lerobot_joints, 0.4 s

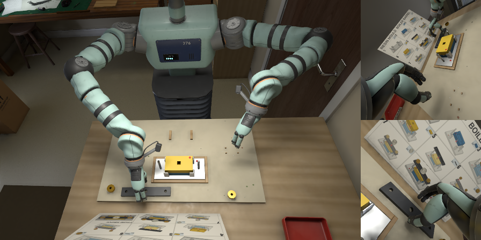R joints 108 43 -110 79 88 -51 85, 656 -120 930, 0 1 -100, 100 1 0, 46, tips 13 10 104, 20 68 105, 6 68 105. L joints 89 82 -70 114 103 -64 45, 519 211 1031, 0 0 -100, -86 50 0, 26, tips 12 -20 104, 20 -58 105, 6 -58 106. Torso joints 222. Base. Camera 907 63 1683, -59 -7 -81, -2 100 -7
{"right_j1.pos": 108.3, "right_j2.pos": 43.4, "right_j3.pos": -109.5, "right_j4.pos": 78.5, "right_j5.pos": 88.1, "right_j6.pos": -51.5, "right_j7.pos": 85.0, "right_grip.pos": 57, "right_thumb_x.pos": 12.5, "right_thumb_y.pos": 10.0, "right_thumb_z.pos": 104.1, "right_index_x.pos": 19.8, "right_index_y.pos": 68.2, "right_index_z.pos": 105.1, "right_middle_x.pos": 5.8, "right_middle_y.pos": 68.4, "right_middle_z.pos": 104.9, "left_j1.pos": 88.7, "left_j2.pos": 81.6, "left_j3.pos": -69.7, "left_j4.pos": 114.2, "left_j5.pos": 102.8, "left_j6.pos": -64.4, "left_j7.pos": 45.3, "left_grip.pos": 32, "left_thumb_x.pos": 12.4, "left_thumb_y.pos": -20.2, "left_thumb_z.pos": 104.0, "left_index_x.pos": 19.8, "left_index_y.pos": -58.4, "left_index_z.pos": 105.3, "left_middle_x.pos": 5.7, "left_middle_y.pos": -58.2, "left_middle_z.pos": 105.5, "t1.pos": 222.1, "forward.pos": 0.0, "left.pos": 0.0, "turn_left.pos": 0.0}

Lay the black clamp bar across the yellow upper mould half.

{"right_j1.pos": 107.9, "right_j2.pos": 43.1, "right_j3.pos": -109.6, "right_j4.pos": 78.3, "right_j5.pos": 87.7, "right_j6.pos": -51.3, "right_j7.pos": 85.2, "right_grip.pos": 57, "right_thumb_x.pos": 12.7, "right_thumb_y.pos": 9.7, "right_thumb_z.pos": 104.1, "right_index_x.pos": 19.7, "right_index_y.pos": 68.0, "right_index_z.pos": 105.1, "right_middle_x.pos": 5.8, "right_middle_y.pos": 68.3, "right_middle_z.pos": 104.9, "left_j1.pos": 88.7, "left_j2.pos": 81.6, "left_j3.pos": -69.7, "left_j4.pos": 114.2, "left_j5.pos": 102.8, "left_j6.pos": -64.4, "left_j7.pos": 45.3, "left_grip.pos": 32, "left_thumb_x.pos": 12.5, "left_thumb_y.pos": -20.1, "left_thumb_z.pos": 104.0, "left_index_x.pos": 19.8, "left_index_y.pos": -58.4, "left_index_z.pos": 105.2, "left_middle_x.pos": 5.7, "left_middle_y.pos": -58.2, "left_middle_z.pos": 105.6, "t1.pos": 222.1, "forward.pos": 0.0, "left.pos": 0.1, "turn_left.pos": 0.0}
